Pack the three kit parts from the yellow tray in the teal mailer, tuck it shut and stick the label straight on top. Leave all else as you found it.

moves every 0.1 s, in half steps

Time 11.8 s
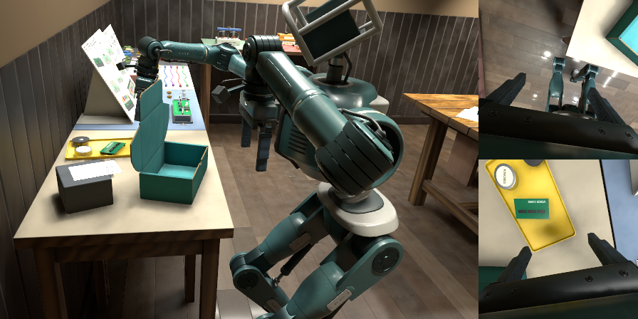C524 R422607557481598495493504600101e490563607 L512583440500600500475500597110e542551376

R408540436504528522500
R417540431504528522500
R438536440505524519500
R461530455504518514500
R480516472
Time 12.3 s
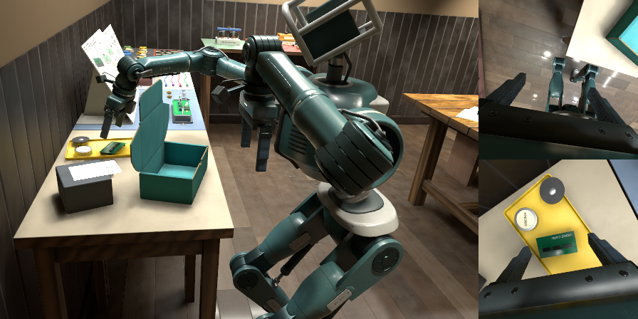C524 R404616545467594505512500599101e477565592 L512583440500600500475500597110e542551376

R492506488499502504500
hold
hold
R501514502e500496500
R501528504
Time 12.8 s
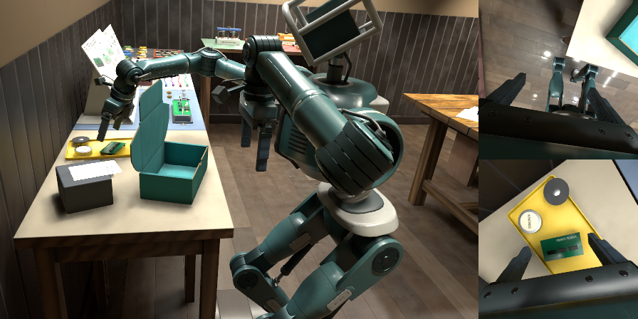C524 R403619542464593505515500599101e477565591 L512583440500600500475500597110e542551376

R502542506
R502550506
R501542502
R500528500
hold
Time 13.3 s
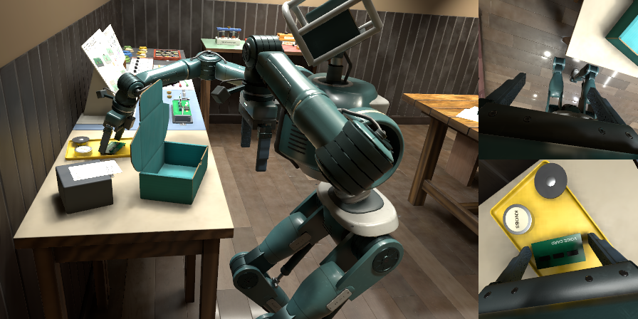C524 R403629543464593505515500599101e477568592 L512583440500600500475500597110e542551376

R500504500
hold
R500500500500500500460
R500500500500500500460
R500500500500500500460
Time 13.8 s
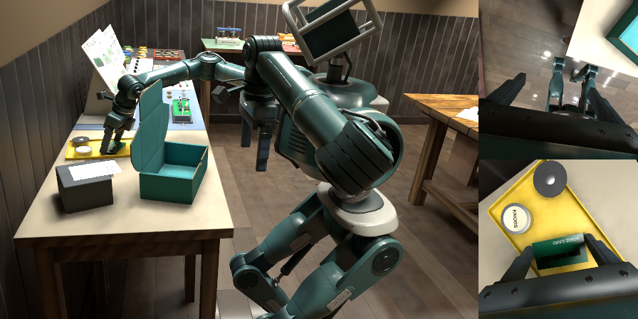C524 R403629543464593505515500599090e477568592 L512583440500600500475500597110e542551376

R500500500500500500490
R500500500500500500490
R500500500500500500490
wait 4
R500486500
R500468500
R504438501
R511416503
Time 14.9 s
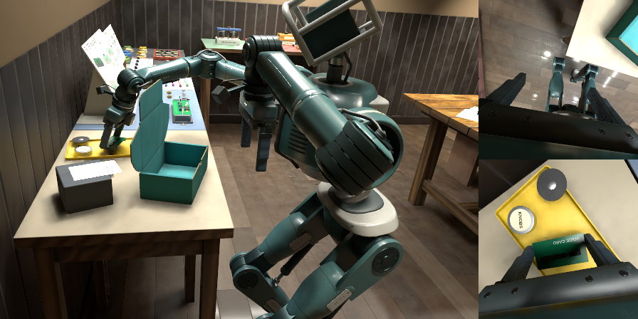C524 R403623543464593505515500599089e477566592 L512583440501600500475500597110e542551376

R524402506
R538400508
R550406509
R561412510
R572422512
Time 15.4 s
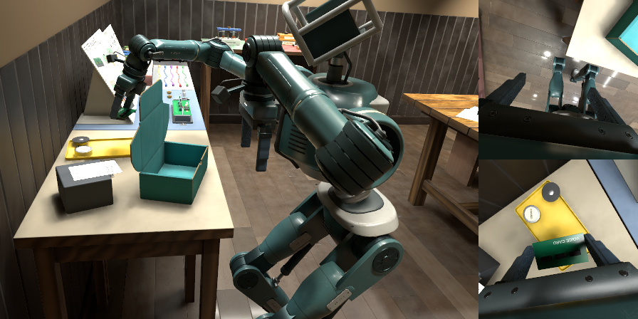C524 R414598545464593505515500599089e483558598 L512583440501600500475500597110e542551376

R579426510499498498500e536472532
R586434506
R591440500
R595448493
R597456484
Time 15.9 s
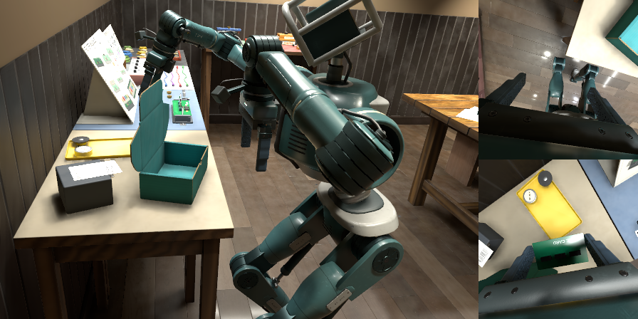C524 R436581546464593504514501599089e492552606 L512583440501600500475500597110e542551376

R595466470502498499500
R591480455e506472492
R580498435e493466473
R565516418e478466456
R541534408e463472442
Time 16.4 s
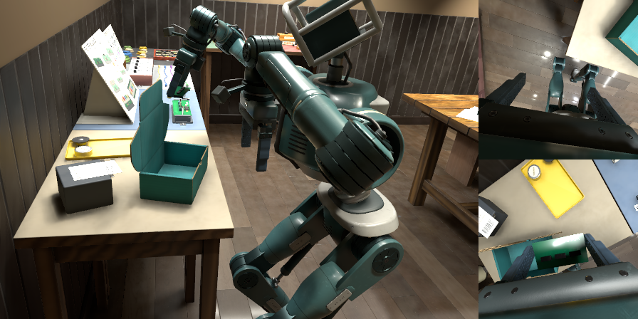C524 R457577533464593505513500599089e491545601 L512583440501600500475500597110e542551376

R522548405499498498500e456480431
R505556405e455488425
R494560408
R484562411498498501500
R477566415
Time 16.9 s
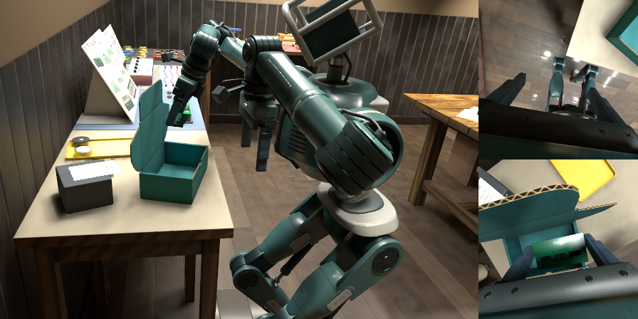C524 R459591509465593505512500599089e480543581 L512583440500600500475500597110e542551376

R472568419
R471566423
R474556441500498500500
R481542460
R488522480
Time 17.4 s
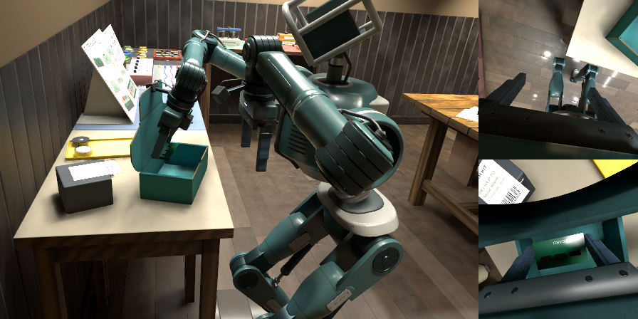C524 R452607492465593504511499599089e472548564 L512583440500600500475500597110e542551376

hold
R498500501
hold
R500504500
R498518501
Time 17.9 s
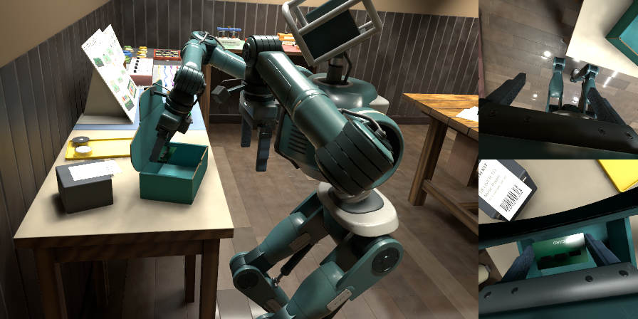C524 R452608491464593504511500599089e472549564 L512583440500600500475500597110e542551376

R498540501
R496566501e491524496
R498582501e488532495
R500576500498500501500e490532492
R500560500
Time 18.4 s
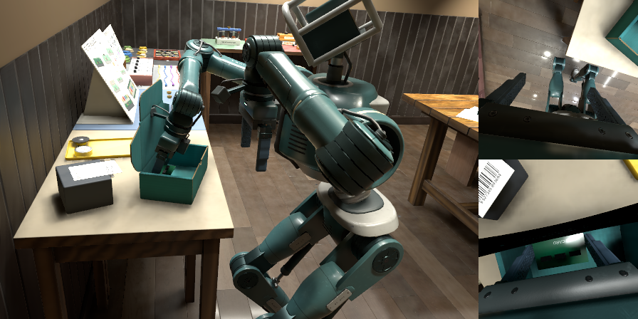C524 R451624491464593504511500599089e470556562 L512583440500600500475500597110e542551376

R500538500
R500522500500500500510
R500508500500500500508
R500502500
hold
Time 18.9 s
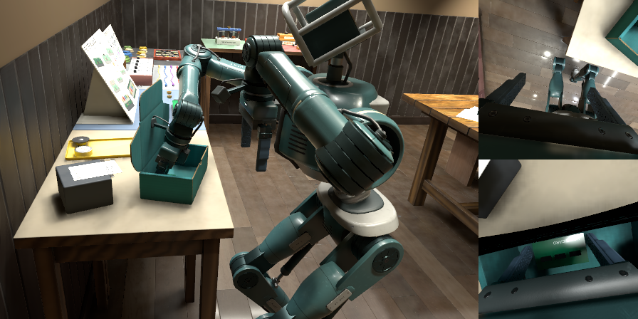C524 R451630491464593504511500599097e469558562 L512583440500600500475500597110e542551376

hold
hold
R500482500
R503462503500500500465
R512440522499500498500
R525426545499500496500
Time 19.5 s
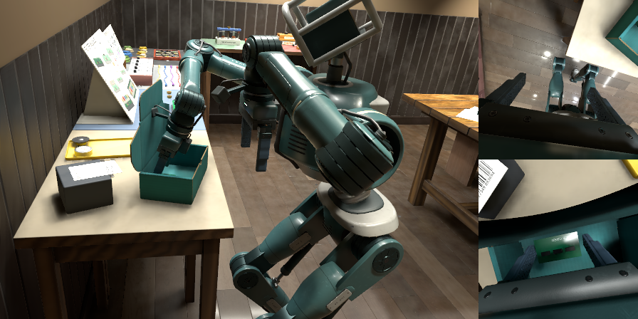C524 R453621494465594503511501599079e470555564 L512583440500600500475500597110e542551376

R529418562499500496500
R531418568501500496500
R527420569500500494500
R523422570
R518422574499500496500e545480575
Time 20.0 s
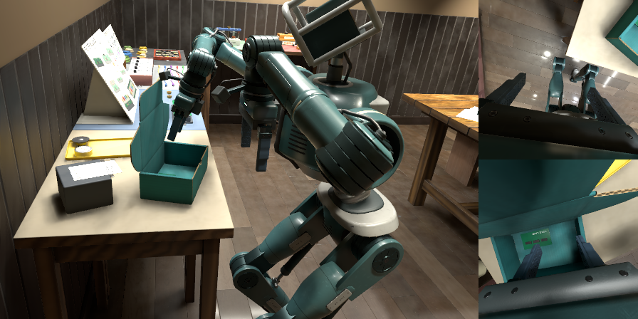C524 R460600512469595502511501599062e478548584 L512583440501600500475500597110e542551376

R513422577499498496500e548484572
R503424578500500494500e547490568
R490428579501500496500
R471436578501500496500
R452446575
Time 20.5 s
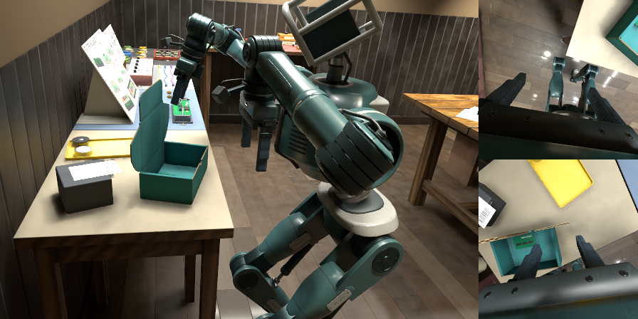C524 R457581532472596501510502599062e490547601 L512583440500600500475500597110e542551376

R430468563499500498500
R412488549499500498500
R401514531
R396530516501500498500e475508478
R399542502
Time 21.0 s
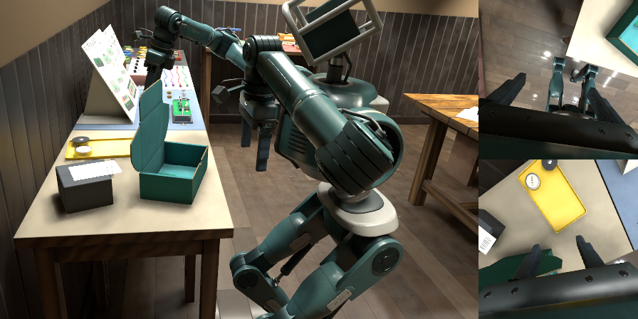C524 R434582541475597501510502599062e489551601 L512583440500600500475500597110e542551376

R401548496
R404556489
R405560484500502500500
R407562480
R411564477
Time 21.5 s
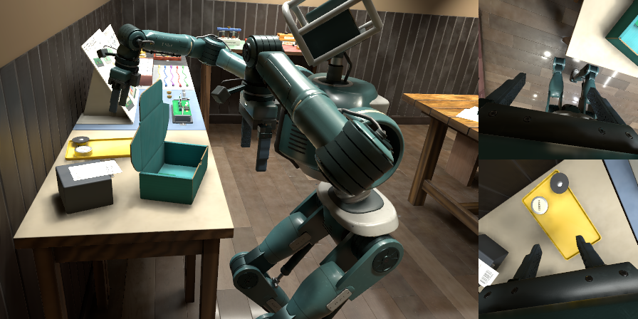C524 R410597539476597502511501599062e479555590 L512583440500600500475500597110e542550376

R414568474
R416570473
R418574473
R424574473502500499500
R442564476
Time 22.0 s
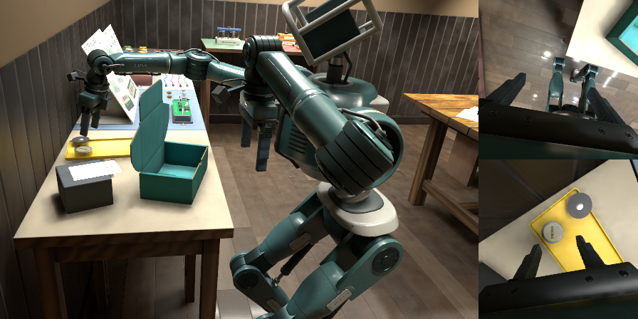C524 R389614533477597503511500599062e469564570 L512583440500600500475500597110e542550376

R462550481
R480528489
hold
hold
R499500498
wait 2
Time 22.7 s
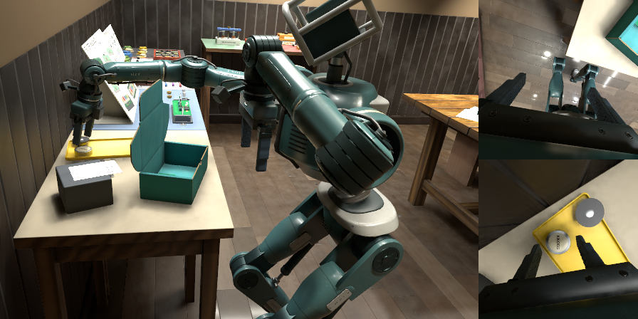C524 R386619532476597503511500599062e467568562 L512583440500600500475500597110e542550376

R499510498
R499520496
R499532496
R499538496
R499532498
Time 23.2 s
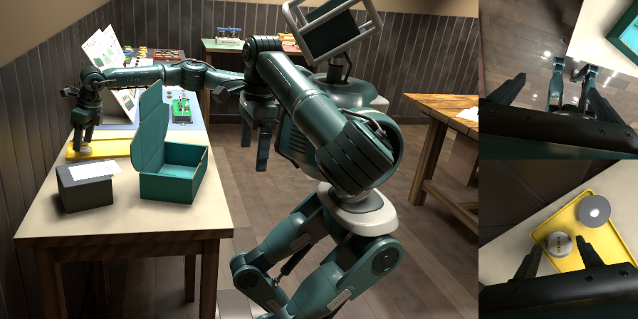C524 R386625531476597503511500599062e467571562 L512583440500600500475500597110e542550376

R499520498
R500508500
hold
hold
R500500500500502500460
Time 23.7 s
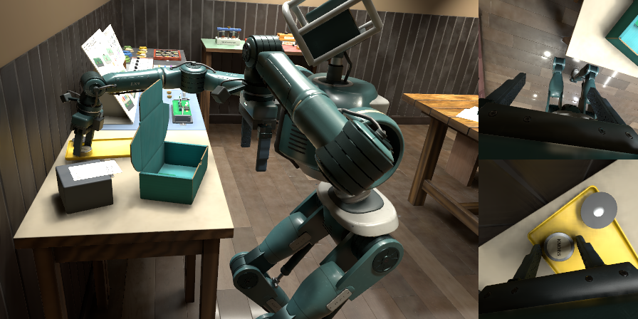C524 R386628531476597503511500599061e467572562 L512583440500600500475500597110e542550376

R500500500500502500460
R500500500500500500460
R500500500500500500490
R500500500500500500490
R500500500500500500490
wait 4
R500486500
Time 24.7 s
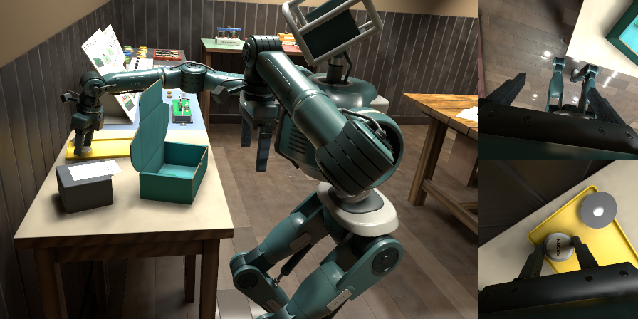C524 R386628531476597503511500599051e467572562 L512583440500600500475500597110e542550376

R502468501
R524446512499500502500
R550432524499500504500e522450587
R570426535500500506500
R579426532499500504500
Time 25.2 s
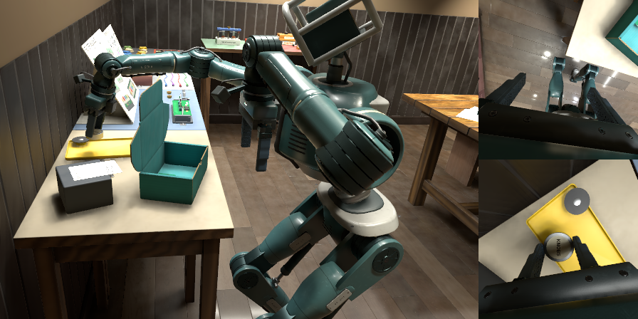C524 R396613536472596502511501599051e471563576 L512583440501600500475500597110e542551376

R583428531499500504500
R586426528499500504500
R587426524
R588428518501500502500
R590430513501500502500
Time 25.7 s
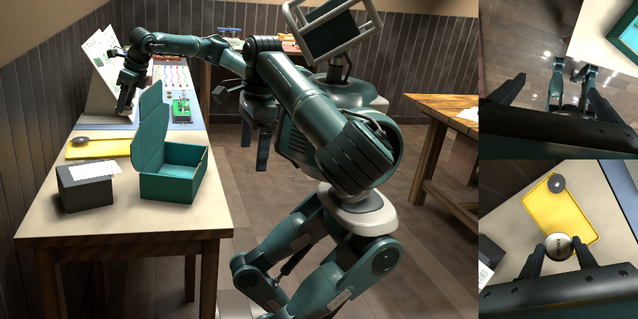C524 R418594541469595502511502599051e482555596 L512583440501600500475500597110e542551376

R593432508501500502500
R595434499e535474530
R595438491500500500500e530472521
R598446478e523472510
R598456465
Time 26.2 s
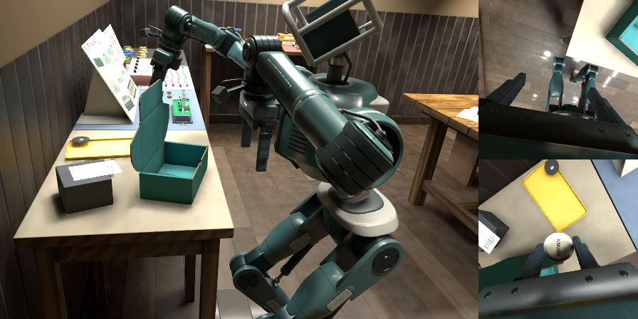C524 R442578539467594501511503599051e490549603 L512583440501600500475500597110e542551376

R595470445
R587486431
R576510419501500496500
R561530413e474468441
R548546408500500494500e469474432
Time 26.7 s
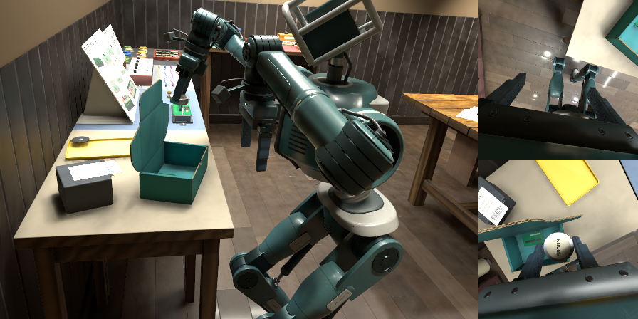C524 R461579519469595502512502599051e487542594 L512583440500600500475500597110e542551376

R537556407e465484425
R525568410500500494500e460498420
R518572414498498494500e462506419
R513578418498498494500e463514419
R508578423498500494500e466522422
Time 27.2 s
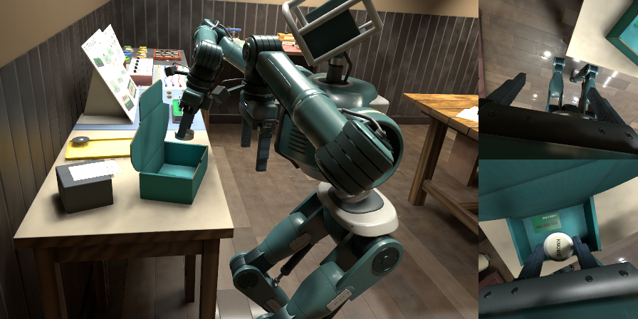C524 R467595499473596502511501599051e478541573 L512583440500600500475500597110e542550376

R502568439500500494500e474522436
R499552459
R499528480
hold
hold
